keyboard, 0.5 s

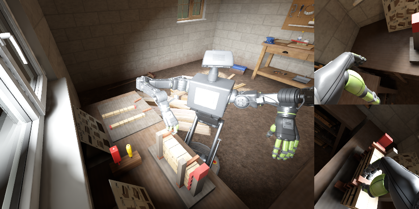R 71 653 621, 0 100 0, 51 0 -86, 11, tips 14 34 124, 24 59 126, 6 61 125, -10 42 56, -22 41 51. L 490 535 406, 0 100 0, 32 0 95, 96, tips 15 12 123, 21 -106 124, 4 -106 125, -13 -107 122, -28 -104 102. Base. Camera 896, -2 59 81, 100 3 0

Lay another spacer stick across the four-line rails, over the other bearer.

R> a3 f14 s3 x11 thumb 1 0 1 ring -1 1 0 L> w1
